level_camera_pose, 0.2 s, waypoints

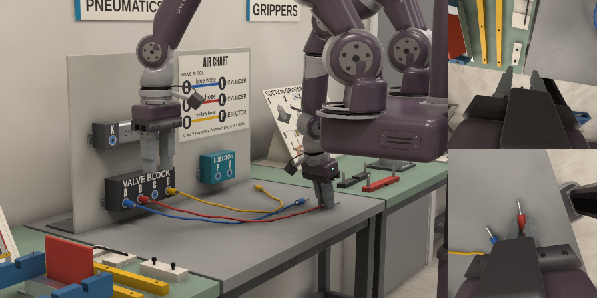R 276 473 1768, 22 96 15, 59 -1 -81, 14. L -130 273 1306, 1 100 0, 60 0 80, 39. Base. Camera 488, 0 18 98, 100 0 0
R569618692522596515559499419014 L468568577501600500560500580039 B500500500

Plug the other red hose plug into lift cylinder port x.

R569616691523596513559497419000 L467568577
